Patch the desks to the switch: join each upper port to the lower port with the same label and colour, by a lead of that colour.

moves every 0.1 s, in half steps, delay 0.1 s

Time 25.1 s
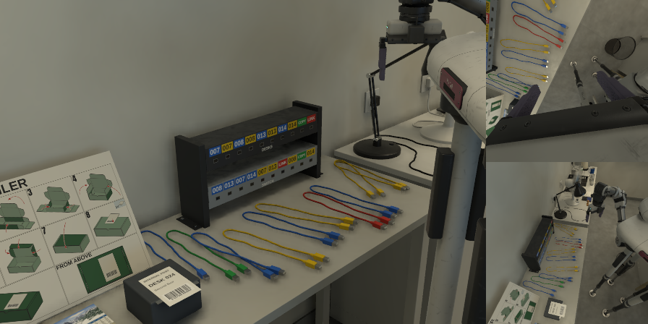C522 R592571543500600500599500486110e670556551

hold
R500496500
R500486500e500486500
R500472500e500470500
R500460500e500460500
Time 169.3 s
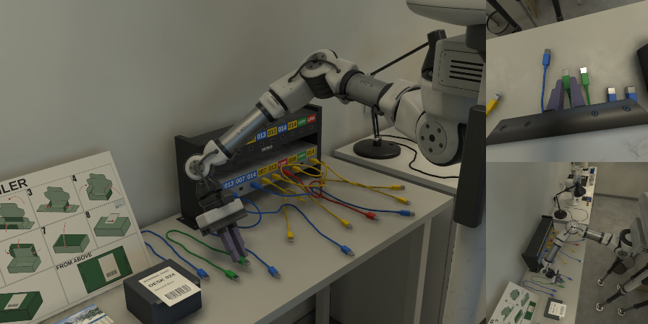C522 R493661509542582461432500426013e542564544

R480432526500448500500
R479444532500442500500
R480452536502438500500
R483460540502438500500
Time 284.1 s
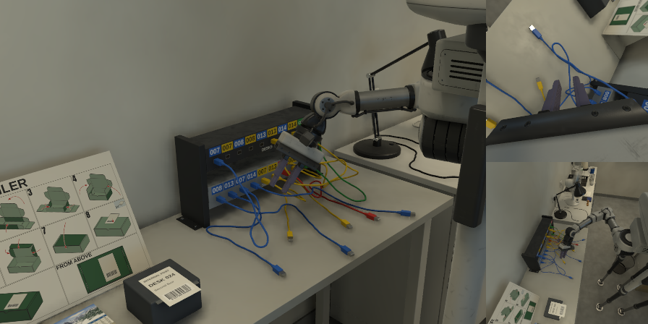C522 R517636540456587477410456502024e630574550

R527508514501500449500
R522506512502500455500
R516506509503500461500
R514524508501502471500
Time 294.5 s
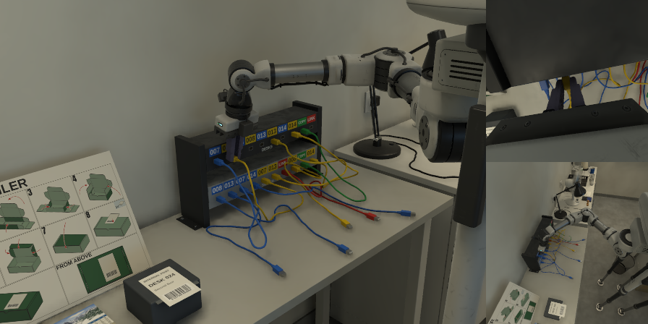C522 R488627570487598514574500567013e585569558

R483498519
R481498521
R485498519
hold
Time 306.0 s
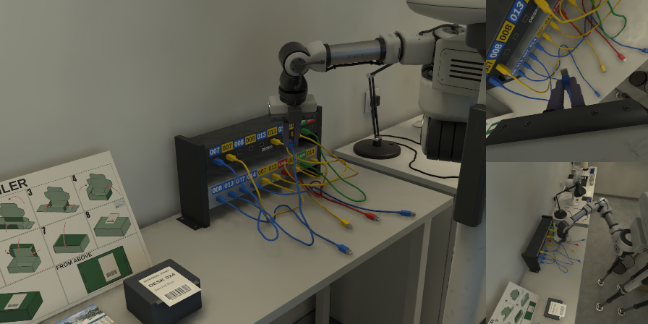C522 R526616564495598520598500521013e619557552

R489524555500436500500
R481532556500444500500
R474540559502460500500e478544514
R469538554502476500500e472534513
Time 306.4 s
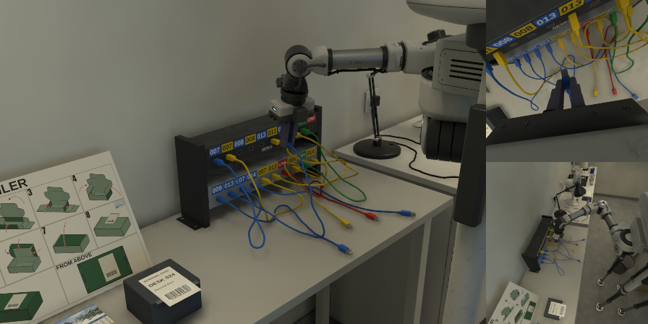C522 R523622576488598516580500560013e618565554

R469528542e468522512
R475514531e471512509
R480504524e481502505
R485502517
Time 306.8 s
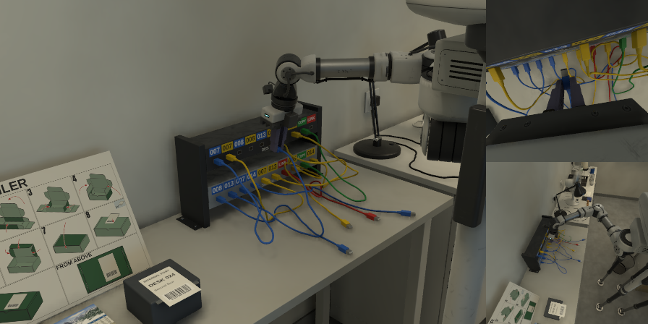C522 R517627585487598516576500566013e612568556

R490500512
R495500505
hold
hold
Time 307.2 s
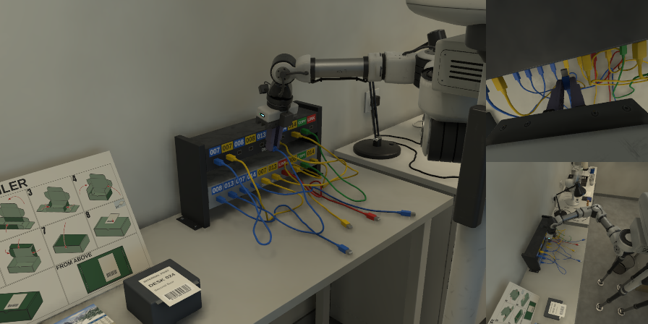C522 R515627587487598516576500565013e610568556

hold
hold
hold
hold
R496500503498496500500
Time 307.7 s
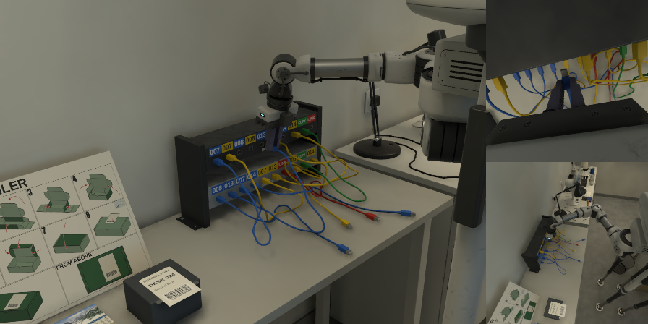C522 R515627587487598516576500565013e610568556

R493498507498494500500
R491498508
R493500507
R495500507
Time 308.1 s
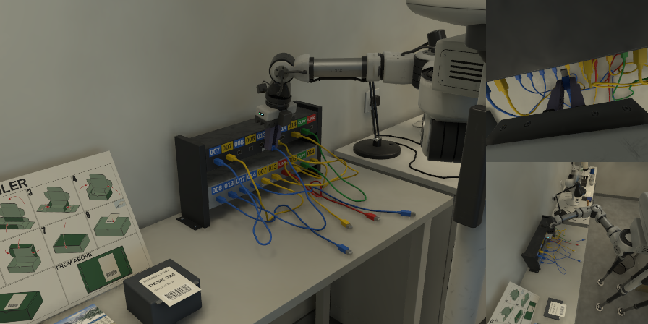C522 R514627588486598515574501567013e608569557

R495500507
R493500505
R493500505
R493500507
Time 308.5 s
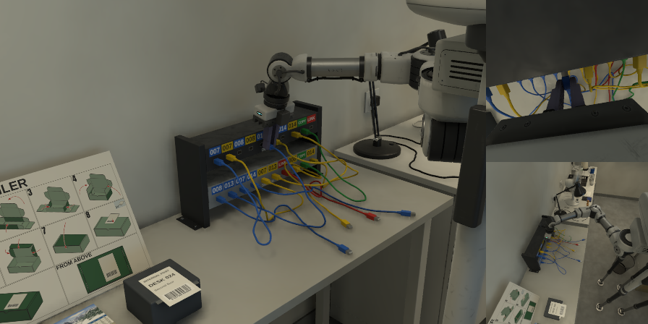C522 R512627590486598515574500567013e607569557

R493498509
hold
hold
hold
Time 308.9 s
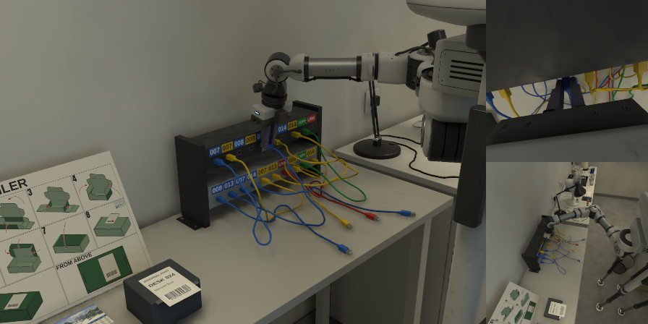C522 R512627591486598514574500567013e606569557

hold
R493498509
R487498517
R483498519
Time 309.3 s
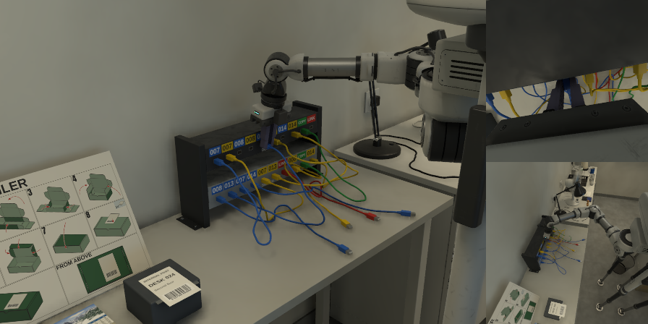C522 R511627592487598514574501567013e604569558

R483500519
R485500519
R485500519
hold
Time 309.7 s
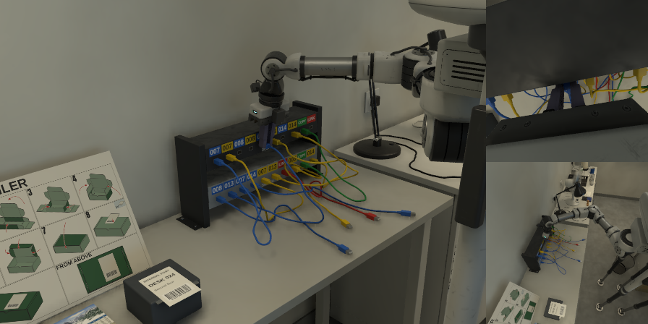C522 R510627592488599512574500567013e602569558

hold
R490500512
R497500505
R498500502
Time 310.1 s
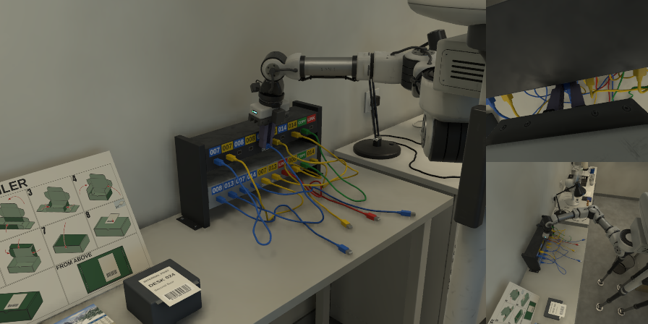C522 R510627592487598513574500567013e604569558

R500498500
R500498500
hold
hold
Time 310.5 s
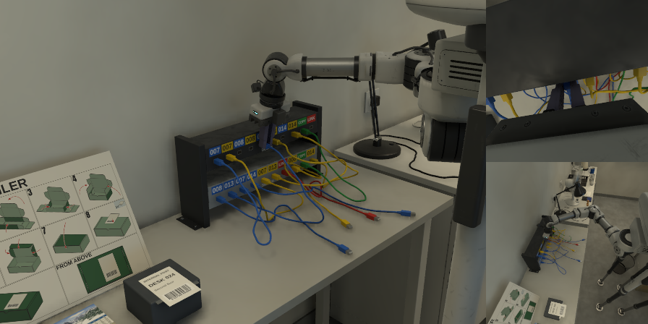C522 R510628592486598514574500567013e604569558

R500498500500500500511
hold
hold
hold
R504494497
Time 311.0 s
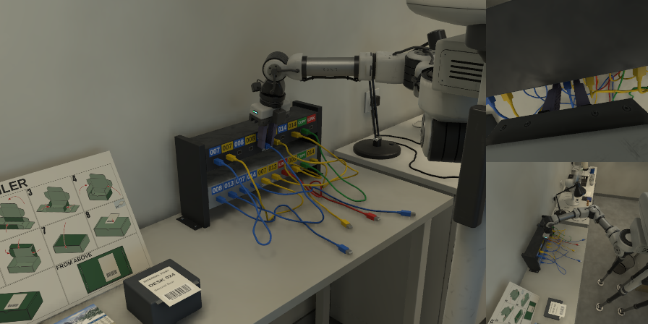C522 R511627592486598514574500567024e604569558

R507478493
R521462480
R544450462500502500500
R565448452500514500500
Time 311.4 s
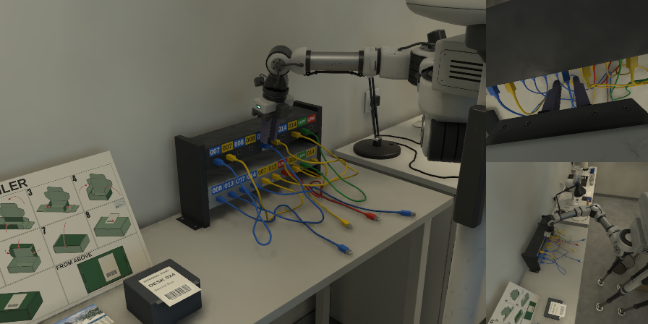C522 R516620588486598515574500567024e610565556

R579458452500534500500
R585472461500548500500
R584482471498556500500
R582488482498560500500
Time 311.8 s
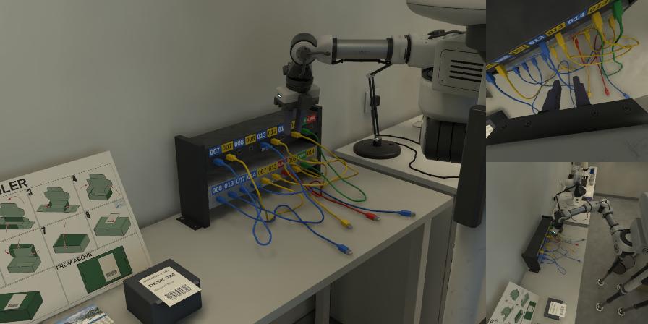C522 R533613579491598519592501540024e626558550

R581492488498562500500e554486470
R582494492500560500500e551488469
R583496496500560498500
R583498498500560498500
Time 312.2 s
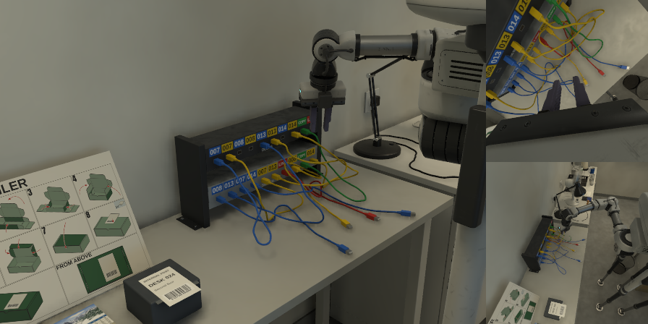C522 R551611577500598521600501495024e637555543

R583502498498560500500
R585504497498560500500
R583504496500560500500
R582504494500560500500
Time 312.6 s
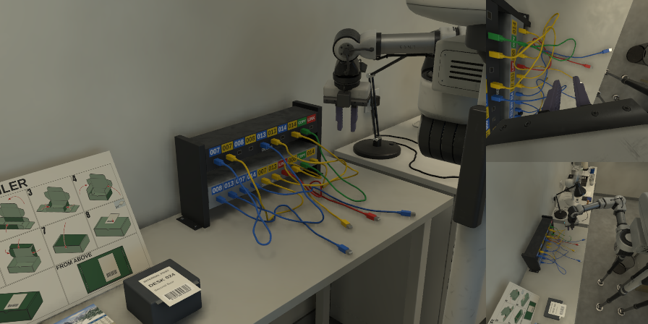C522 R569612576509598518588501452024e648552535

R582506492500560498500
R581510488500560498500
R578514484500560500500
R576522483500560500500
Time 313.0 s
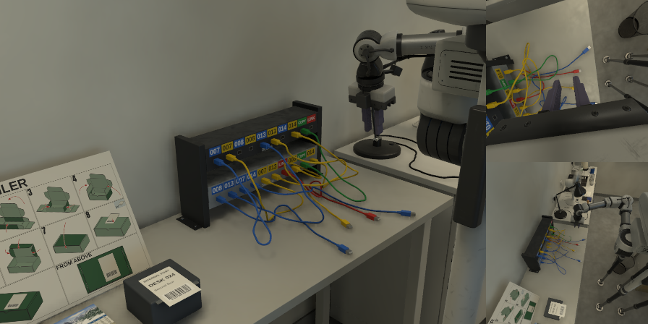C522 R586614574516598512558501418024e656551525

R574530481500560500500
R566542482500560500500
R556556484500560498500
R543566489498560498500
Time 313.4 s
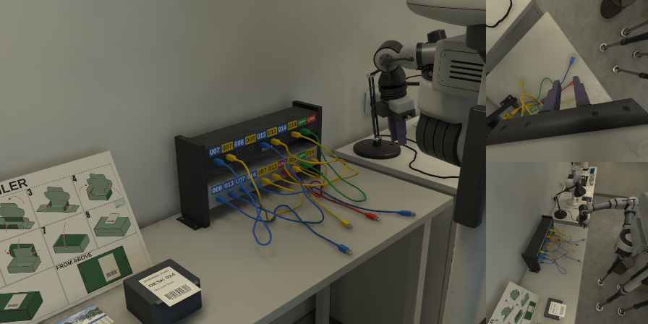C522 R601625569520598502511500401024e662553518

R529572491500560500500e512538500
R519582495500556500500
R511590496500552500500
R506596499500538500500
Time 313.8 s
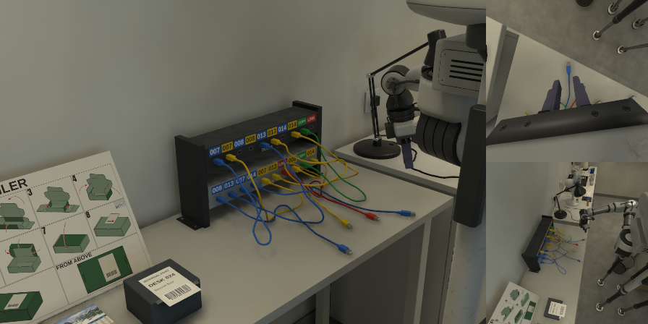C522 R605641568520598494474500403024e664562520

R504596499500518500500
R502584500
R502564500502500500500
R502546500
